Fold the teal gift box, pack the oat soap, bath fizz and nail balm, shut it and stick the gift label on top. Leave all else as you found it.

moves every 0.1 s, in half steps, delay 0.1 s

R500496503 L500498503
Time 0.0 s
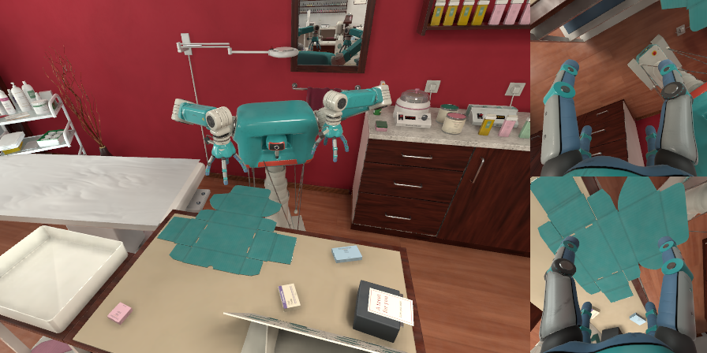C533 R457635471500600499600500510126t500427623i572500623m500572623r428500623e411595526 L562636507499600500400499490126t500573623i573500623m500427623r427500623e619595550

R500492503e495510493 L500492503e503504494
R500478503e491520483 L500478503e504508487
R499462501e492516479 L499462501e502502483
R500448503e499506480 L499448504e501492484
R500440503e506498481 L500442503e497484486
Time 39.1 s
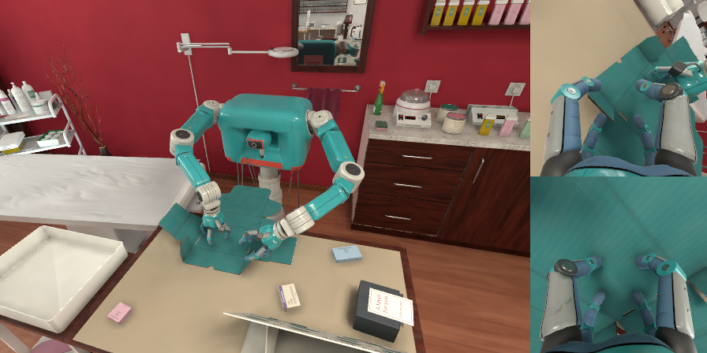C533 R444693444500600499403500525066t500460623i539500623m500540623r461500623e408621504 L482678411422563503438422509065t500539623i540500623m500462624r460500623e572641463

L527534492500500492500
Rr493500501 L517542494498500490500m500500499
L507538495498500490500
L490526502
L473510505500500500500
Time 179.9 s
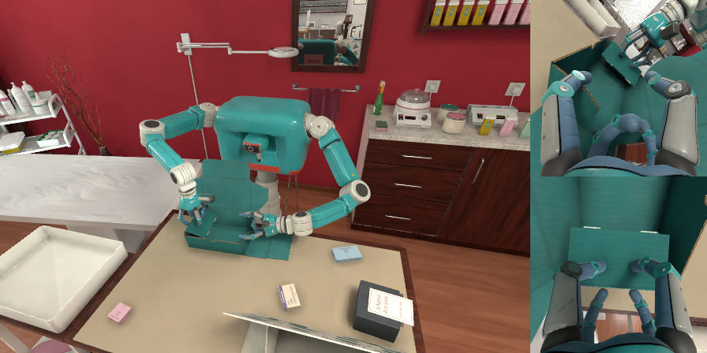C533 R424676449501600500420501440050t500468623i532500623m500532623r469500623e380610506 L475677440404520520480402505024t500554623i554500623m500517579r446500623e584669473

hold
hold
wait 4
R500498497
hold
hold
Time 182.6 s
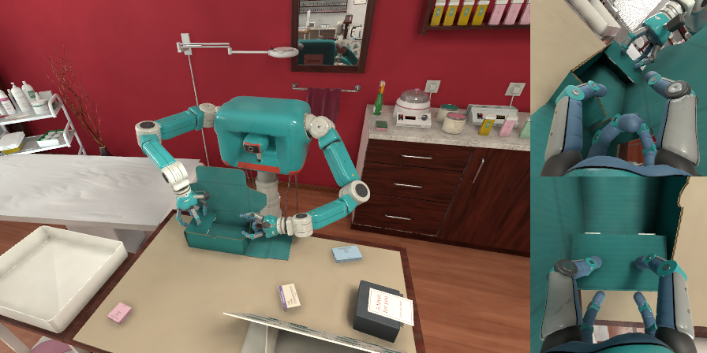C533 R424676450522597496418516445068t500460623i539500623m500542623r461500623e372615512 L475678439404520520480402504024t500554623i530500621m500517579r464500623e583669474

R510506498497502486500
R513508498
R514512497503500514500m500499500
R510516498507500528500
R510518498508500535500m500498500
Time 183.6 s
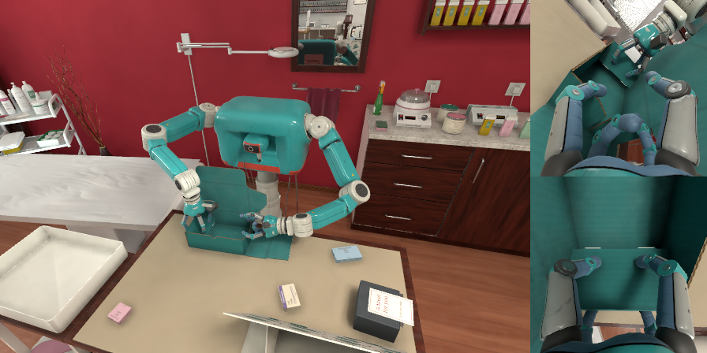C533 R427686450502600500416501446067t500460623i540500623m500540623r459500623e381616505 L475678439404520520480402504024t500554623i530500621m500517579r464500623e583669474

R486514503m500499500r501500500
R493504502m500501500
Rm500501500r499500499
hold
Rt500503501m500496500r505500500
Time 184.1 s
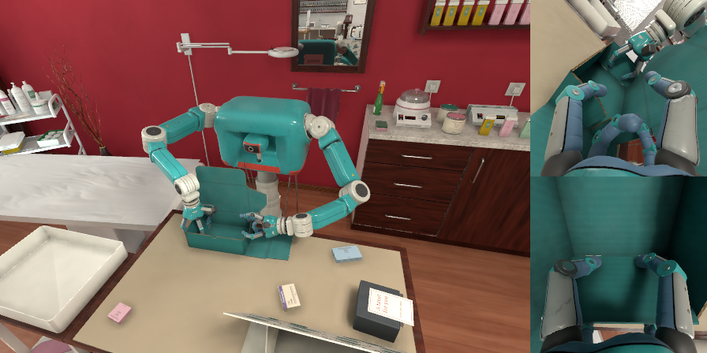C533 R425689450501600500416501446066t500460623i540500624m500540623r461500623e381617505 L475678439404520520480402504024t500554623i530500621m500517579r464500623e583669474

Rt500504500m500495500
R497498500t500505500m500495500
R494498500t500499500m500495500r505500500
Rm500495500r506500500
R497498500m500495500
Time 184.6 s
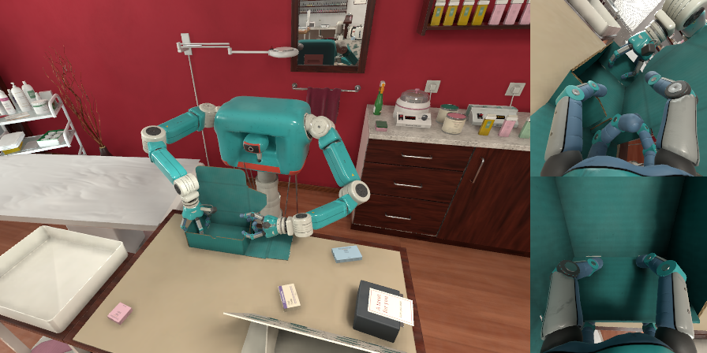C533 R424689450501600500416501446058t500461623i540500624m500532623r469500623e380617505 L475678439404520520480402504024t500554623i530500621m500517579r464500623e583669474

R497498500m500495500r506500500
Rm500495500r506500500
Rm500495500r506500500
Rm500495500r506500500
Rm500495500r506500500
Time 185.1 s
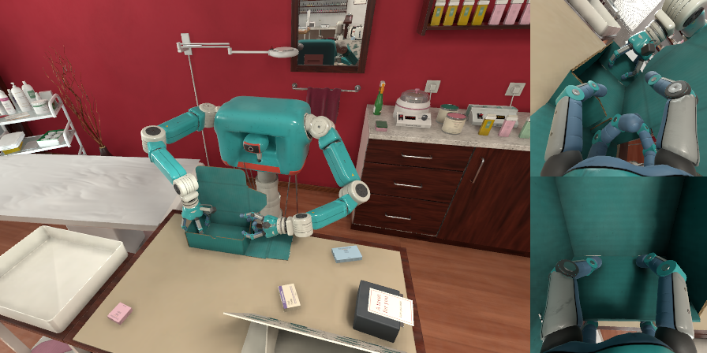C533 R424688450501600500416501446052t500461623i540500624m500526623r476500623e380617506 L475678439404520520480402504024t500554623i530500621m500517579r464500623e583669474

Rm500495500r506500500
Rm500495500r506500500
Rm500495500r501500499
Rm500495500
Rm500497500
Rt500513497i482500495m500484492r519500491
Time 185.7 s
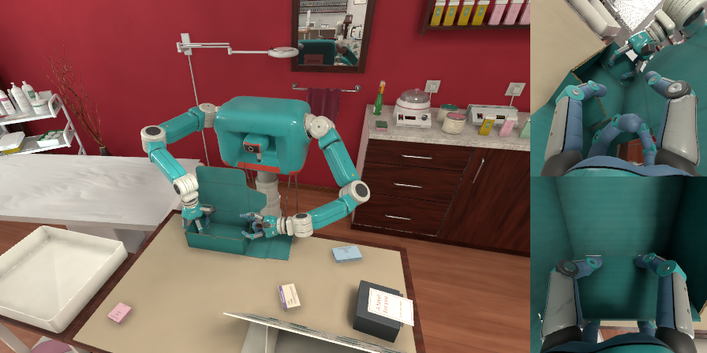C533 R423688450501600500416501446046t500461623i540500624m500520624r479500623e380617506 L475678439404520520480402504024t500554623i530500621m500517579r464500623e583669474

Rt500525492i465500487m500470480r533500480
R501498501t500531486i457500477m500462468r540500468
Rt500520490i470500483m500470474r533500473
Rt500516492i473500484m500470476r532500474
hold
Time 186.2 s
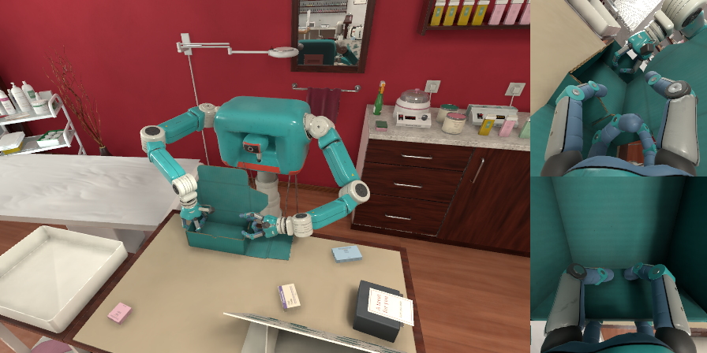C533 R422689451500600500416500446012t500482617i519500618m500507617r493500618e379617506 L475678439404520520480402504024t500554623i530500621m500517579r464500623e584669474

Rm500470475r532500473
Ri473500482m500470473r532500471
Rr532500470
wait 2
R511500500
R508502500
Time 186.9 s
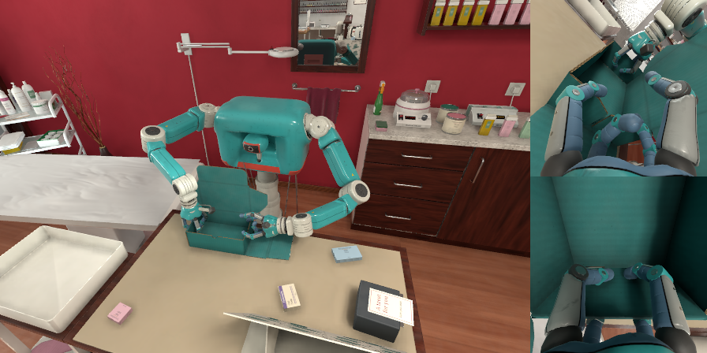C533 R422689451500600500416500446011t500482618i519500619m500507619r494500620e380617506 L475678439404520520480402504024t500554623i530500621m500517579r464500623e584669474

R508504500
R506504500500500497500
R506506500
R504508501
L502516504
hold
L502514504
L502512504
L502508504
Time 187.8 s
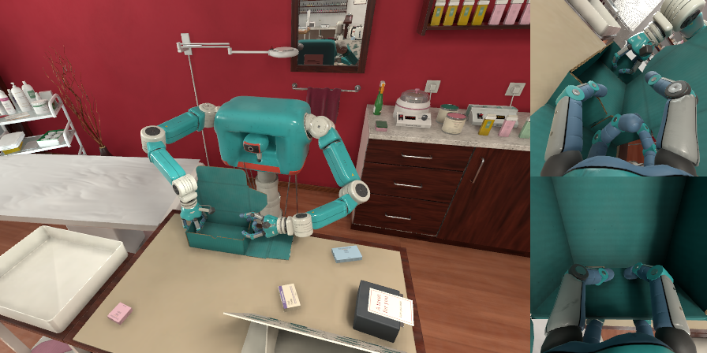C533 R422689451500600500416500446011t500482618i519500619m500506619r494500620e379617506 L475678440404520520480402504024t500554623i530500621m500517579r465500623e584669473

L502506504
L502504504r501500500
L500500503r504500499
L500498503r507500499
L500494503r505500499
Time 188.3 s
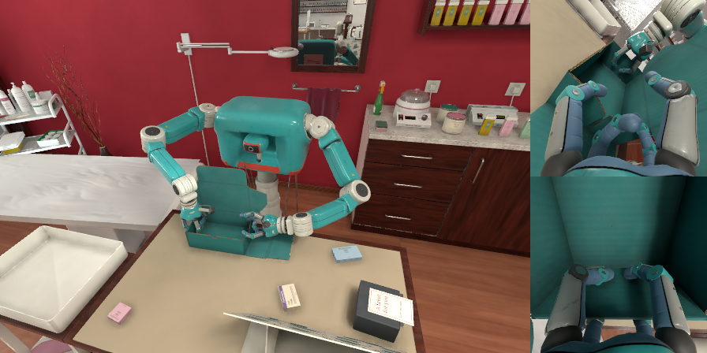C533 R422689451500600500416500446011t500482618i519500619m500506619r494500620e379617506 L475678440404521520479402504024t500554623i530500621m500517579r467500623e584669473

L501490501i499500500r502500500
L503486500i499500500r503500499
L513478495
L525472493
L539470493
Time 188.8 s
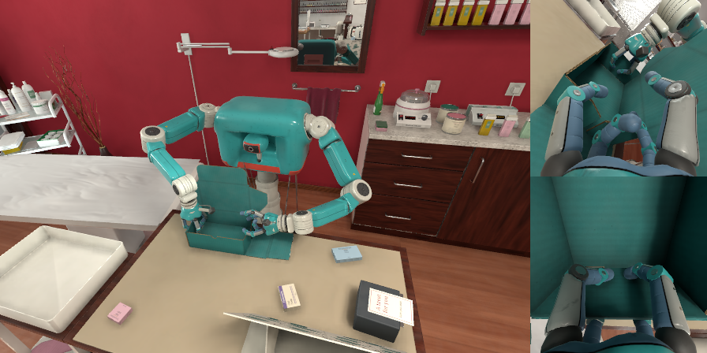C533 R422689451500600500416500446011t500482618i519500619m500506619r494500620e379617506 L477675440404521520479402504024t500554623i528500621m500517579r472500621e587666473

L549470491
L553470489
L549470488
L531482493
L510494498
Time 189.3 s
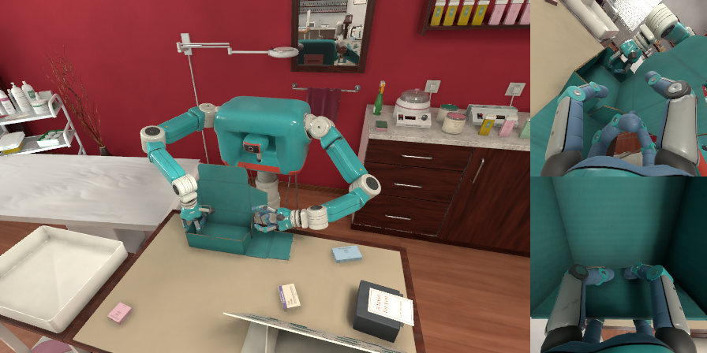C533 R422689451500600500416500446011t500482618i519500619m500506619r494500620e379617506 L489667437404521520479402504024t500554623i528500621m500517579r472500621e595662475

hold
hold
hold
Lt500489500i510500502m500499508r490500502
Lt500486500i512500502m500496512r488500502
Lm500494513
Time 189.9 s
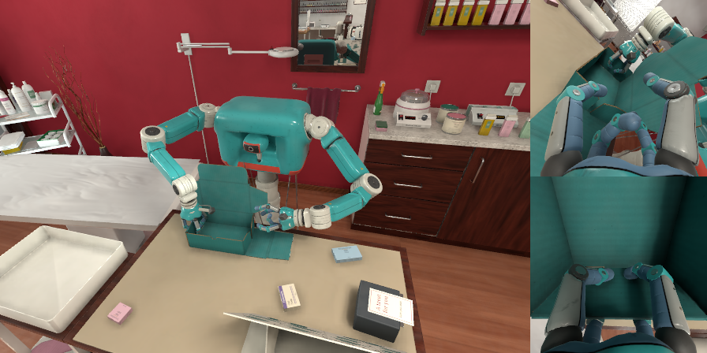C533 R422689451500600500416500446011t500482618i519500619m500506619r494500620e379617506 L490667437404521520479402504016t500545623i535500623m500516585r466500623e595662474

Lm500492513
Lm500491513
Lm500490512
Lm500489511
Lm500488511
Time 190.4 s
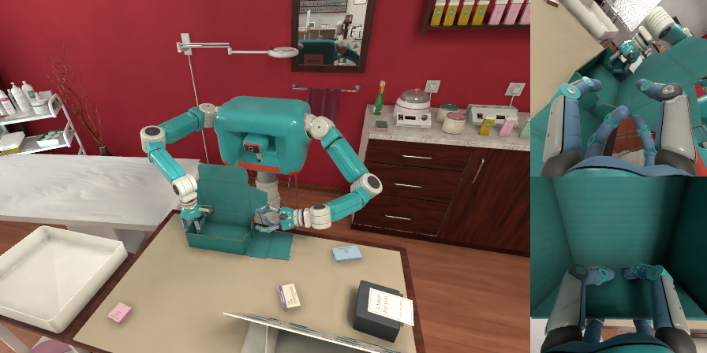C533 R422689451500600500416500446011t500482618i519500619m500506619r494500620e379617506 L490667437404521520479402504025t500540623i539500623m500502606r461500623e595662474

Lm500487510
Lm500486509
Lm500485508
Lm500485507
L506498500497502497500m500473507
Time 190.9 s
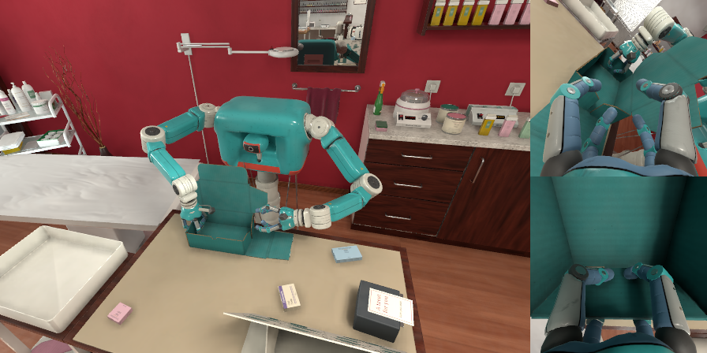C533 R422689451500600500416500446011t500482618i519500619m500506619r494500620e379617506 L490667437404521520479402504044t500540623i539500623m500483618r461500623e595662474

L521498495480510489500
L535498492461520480500
L545498490454524474500
L545500490451526471500
L545500490449526472500
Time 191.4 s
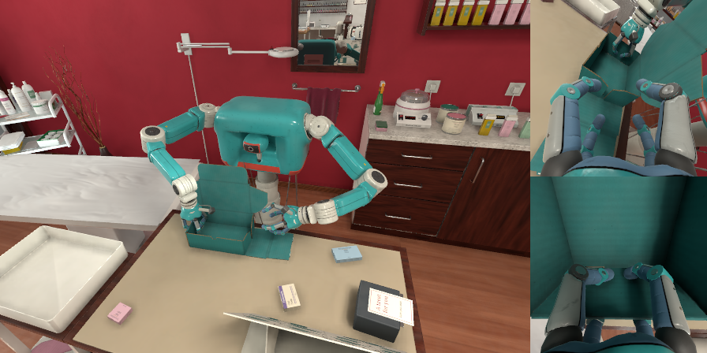C533 R422689451500600500416500446011t500482618i519500619m500506619r494500620e379617506 L499668435414545524466415540066t500540623i539500623m500461623r461500623e598652470

L544500491451526474500
L545500493452526472500
L544504491453524468500
L535528494463518463500
L525552496474512457500
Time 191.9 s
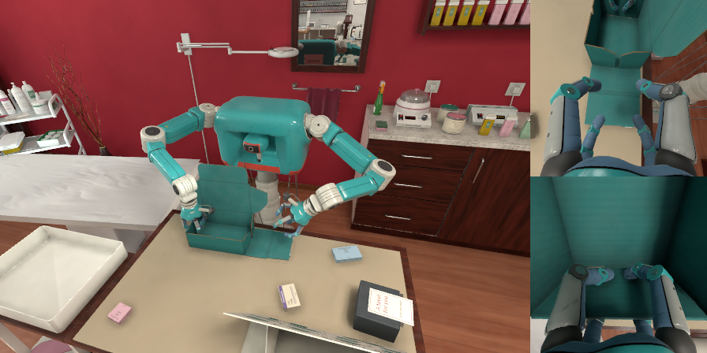C533 R422689451500600500416500446011t500482618i519500619m500506619r494500620e379617506 L511671433437576515460451577066t500540623i539500623m500461623r461500623e602641468

L517564497483506457500
L511562497489502462500
L507562498493500469500
L503558500495500476500
L500546503497500486500
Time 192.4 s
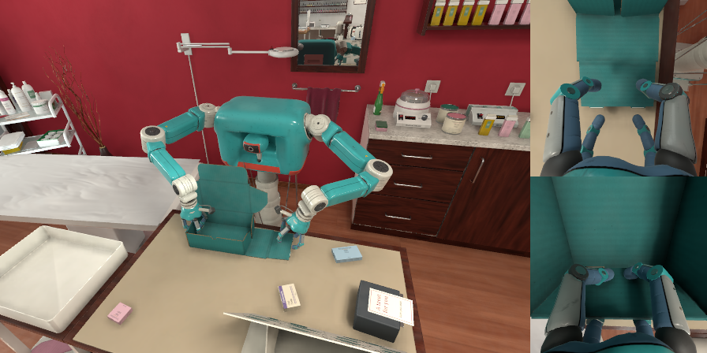C533 R422689451500600500416500446011t500482618i519500619m500506619r494500620e379617506 L514690432466594508450475583066t500540623i539500623m500461623r461500623e596641464

L497532503
L497516500
hold
hold
L490506502500500497500m500499501
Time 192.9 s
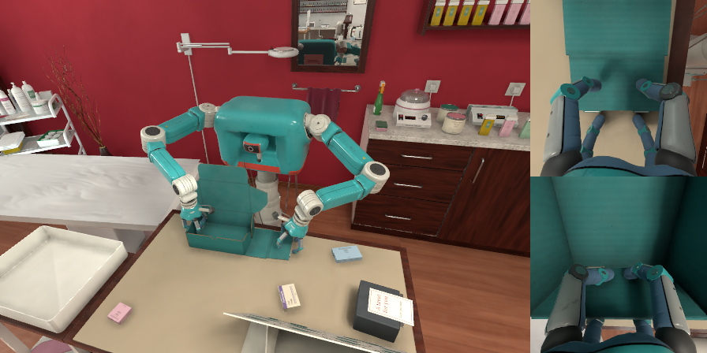C533 R422689451500600500416500446011t500482618i519500619m500506619r494500620e379617506 L514693432468594507449477583066t500540623i539500623m500461623r461500623e594642464

L482506505500500494500
L479506505r500500501
L485504505502502504500
L487502505505502518500
L493500505508500532500
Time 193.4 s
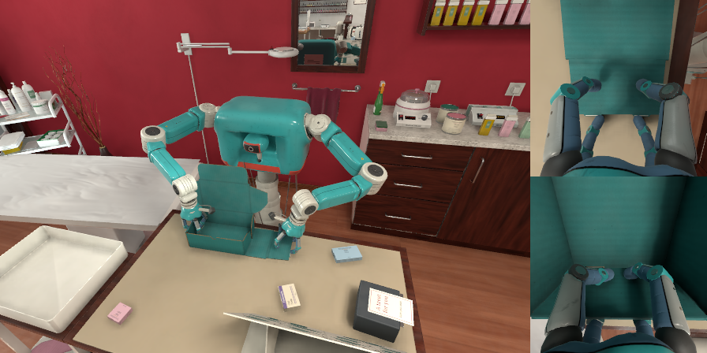C533 R422689451500600500416500446011t500482618i519500619m500506619r494500620e379617506 L512692432465593508450474583068t500540623i539500623m500459623r458500623e593643463

L496498504509500541500r502500501
L496498504510502542500r503500501
L496500504510502542500
L496498504510500542500m500502501r504500501
L496496504509500541500
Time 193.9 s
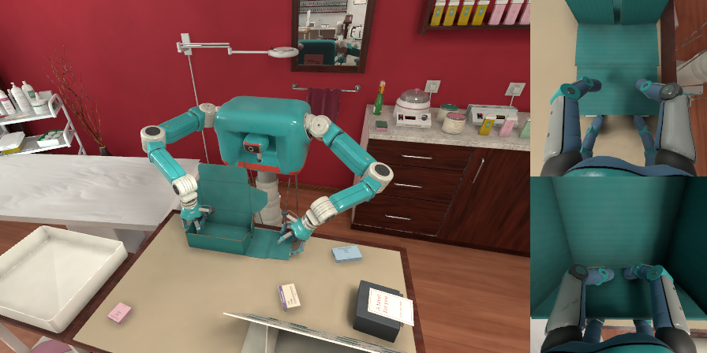C533 R422689451500600500416500446011t500482618i519500619m500506619r494500620e379617506 L514690432439578513461455580068t500540623i539500623m500458623r458500623e602648471

L494492503509500538500m500503501
L494484503507500537500r505500500
L492474503508500535500
L489470503507500534500m500504500r506500500
L487468505507500534500m500504500
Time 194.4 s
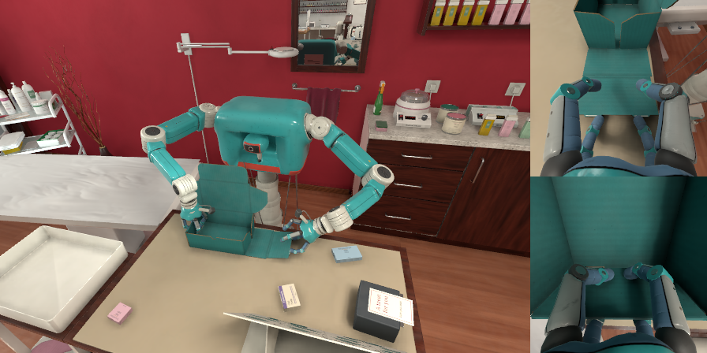C533 R422689451500600500416500446011t500482618i519500619m500506619r494500620e379617506 L515686431420557517475442577068t500540623i539500623m500459623r458500623e605654477

L483470506507500534500r507500500
L480472506507500531500m500505500
L476474505507500531500r506500500
L483474501507500528500m500499500
R504508501 L482476505505500524500r501500499
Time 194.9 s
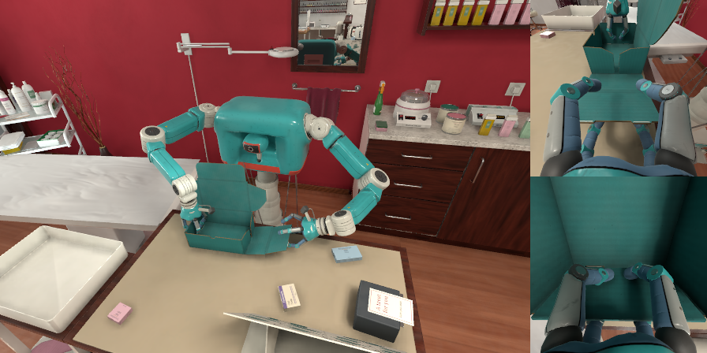C533 R422689451500600500416500446011t500482618i519500619m500507619r494500620e379617506 L511678432408533520492433574064t500540623i539500623m500463623r464500623e603661480

L478478507504500520500
L486486503r499500500
Lr499500500
L500498500r499500500
Lr499500500
L493494502r498500500
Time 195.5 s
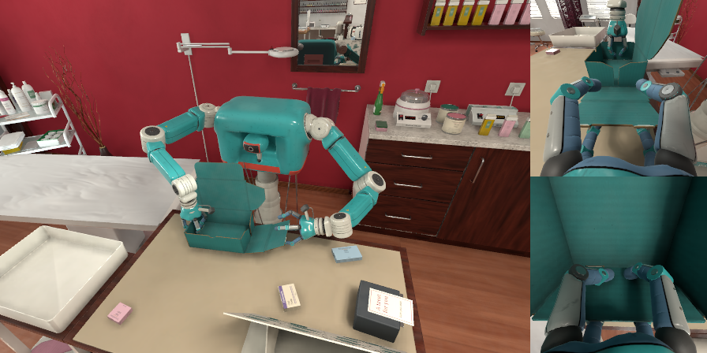C533 R422689451501600500416500446011t500482618i519500619m500507619r494500620e379617506 L508675433405525521498431573066t500540623i539500623m500461623r462500623e601664481

L466476507
L437456512500500497500
L423444516498500490500
L421446517497498483500
L416456517495498476500r500500501
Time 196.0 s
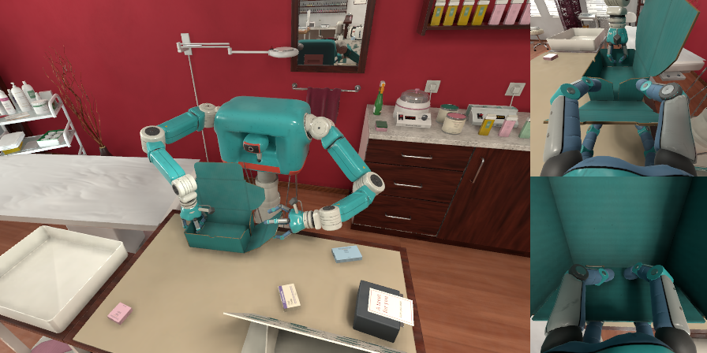C533 R422689450501600499416500446011t500482618i519500619m500507619r494500620e379617506 L494667436407530521494432573066t500540623i539500623m500460623r460500623e596659473

L420468516495500473500
L456480509495500476500
L504492498495500479500r502500500
L551500490497500483500
L580502484498500487500
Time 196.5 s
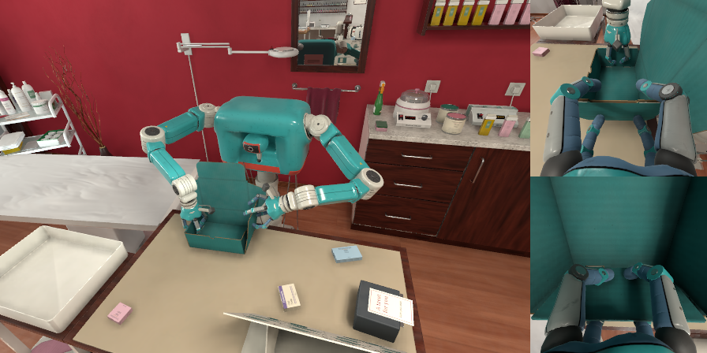C533 R422690450501600500416500446011t500482618i519500619m500507619r494500620e379617506 L484662438416550518480439576066t500540623i539500623m500460623r459500624e592647464

L593504482498500487500r502500500
L587502482498500490500r502500500
L555500488500500494500r501500500
L520500496
hold
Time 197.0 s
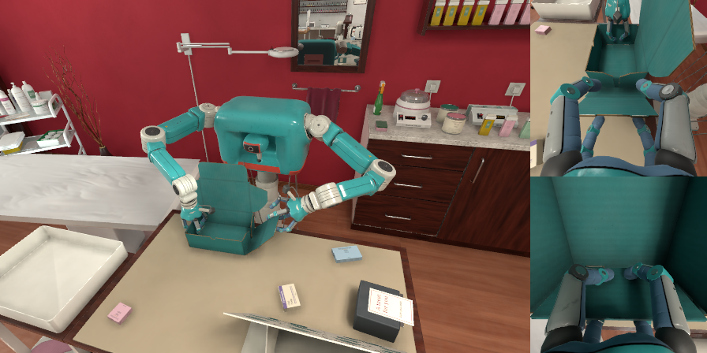C533 R422689450501600500416500446011t500482618i519500619m500506619r494500620e379617506 L504663434420557518475441577066t500540623i539500623m500460623r461500624e602643469

L500498500
hold
hold
L542512490498492493500
L583526478498486487500
L594538478498486485500e551470536
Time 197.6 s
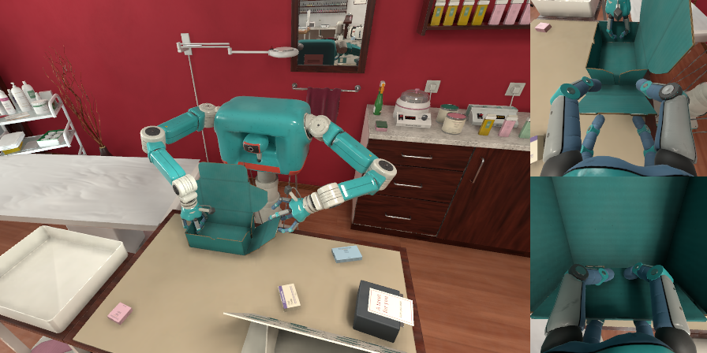C533 R422689450501600500416500446011t500482618i519500619m500506619r494500620e379617506 L512666431422561513468443576066t500540623i539500623m500460623r461500624e607641473

L581548483498486482500e539476531
L562560486496490478500
L544564491498492476500
L524544498499496483500
L508514500
